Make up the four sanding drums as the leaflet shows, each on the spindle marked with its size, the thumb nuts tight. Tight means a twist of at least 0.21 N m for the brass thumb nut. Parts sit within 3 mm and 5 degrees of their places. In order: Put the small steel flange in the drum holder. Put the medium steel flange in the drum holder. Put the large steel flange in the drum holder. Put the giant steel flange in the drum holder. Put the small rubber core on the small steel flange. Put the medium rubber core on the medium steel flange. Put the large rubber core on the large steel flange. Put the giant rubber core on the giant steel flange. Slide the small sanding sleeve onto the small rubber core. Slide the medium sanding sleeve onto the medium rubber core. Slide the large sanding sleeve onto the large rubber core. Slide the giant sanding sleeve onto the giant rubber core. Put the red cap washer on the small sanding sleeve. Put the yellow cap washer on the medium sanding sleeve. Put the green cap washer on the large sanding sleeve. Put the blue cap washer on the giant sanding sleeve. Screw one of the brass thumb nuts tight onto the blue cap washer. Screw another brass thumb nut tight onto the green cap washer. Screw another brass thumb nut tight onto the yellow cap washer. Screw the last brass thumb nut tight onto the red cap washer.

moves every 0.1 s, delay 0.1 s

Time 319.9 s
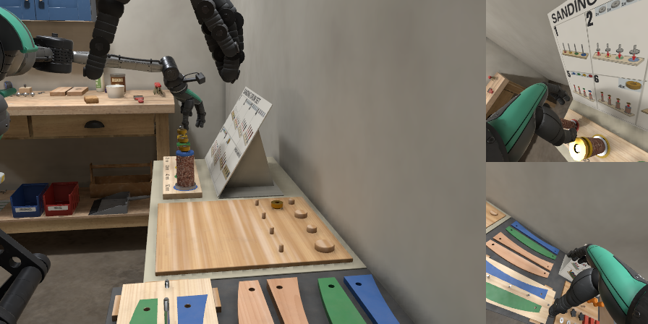C516 R483510358499600500599501512096t515488623i521606624m504606625r487607622l472604602e400508315 L460579632500600500454500411056t511485624i524413625m507413625r490460566l478461559e374518569

L496502486500500500500t506511500
L490501488t503514500
L485501493t499514499
L484501498t495512499
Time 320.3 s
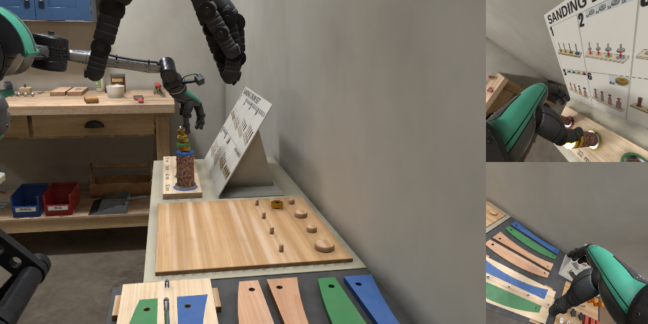C516 R483511357499600500599501512096t515488623i521606624m504606625r487607622l472604602e400508315 L459580627500600500454500411062t522490625i524413625m507413625r490460566l478461559e371517569

L489500501t493509499
L494500502t491504500
Lt492499500
Lt494496500
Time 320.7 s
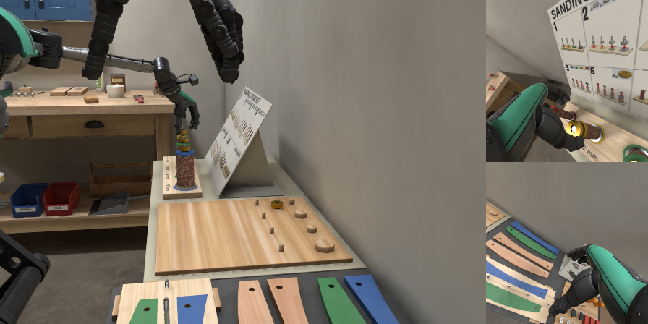C516 R483510357499600500599501512096t515488623i521606624m504606625r487607622l472604602e400508315 L455580627500600500454500411074t517503624i524413625m507413625r490460566l478461559e367515569

Lt495494500
Lt496493501
Lt497492501
L497500505t497491501
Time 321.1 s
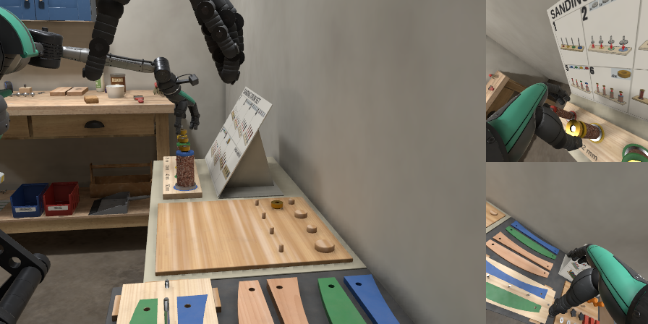C516 R483510357499600500599501512096t515488623i521606624m504606625r487607622l472604602e400508315 L455580626500600500454500411073t514501624i524413625m507413625r490460566l478461559e367515570

L493500510t498490500
L493500514t498488500
L497500516t499486500
L504500515t501487501
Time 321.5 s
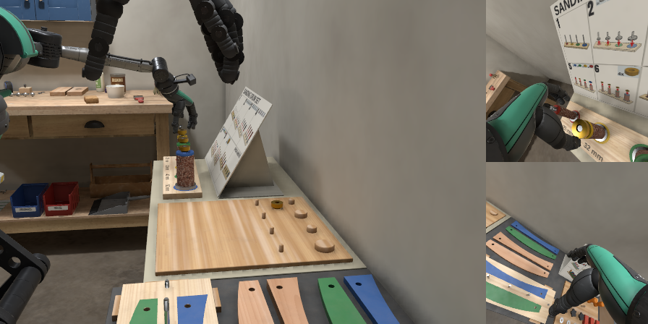C516 R483510357499600500599501512096t515488623i521606624m504606625r487607622l472604602e400508315 L453580630500600500454500411070t510499624i524413625m507413625r490460566l478461559e367515570

L510500511t504489501
L514500505
L515499500t504499500
L513499496t504502500
